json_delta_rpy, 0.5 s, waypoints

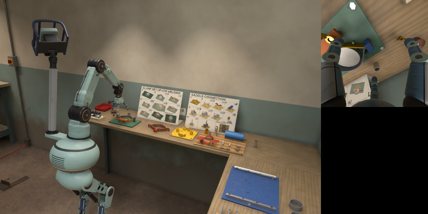R 493 27 933, 17 9 -98, 89 42 19, 142, tips 0 -83 146, 71 41 146, -71 41 147. Base. Camera -1232 -1170 1685, 86 39 -32, 42 -91 3

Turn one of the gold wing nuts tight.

{"arm": {"position": {"x": -17.6, "y": -26.9, "z": -0.2}, "rotation": {"roll": -0.1, "pitch": -0.2, "yaw": 0.3}, "thumb": {"thumb_x": 0.0, "thumb_y": 3.0, "thumb_z": 1.0}, "index": {"index_x": 0.2, "index_y": 0.3, "index_z": 0.8}, "middle": {"middle_x": 0.0, "middle_y": -0.1, "middle_z": 0.1}}, "base": {"forward": -0.1, "left": -0.2, "turn_left": 0.0}}
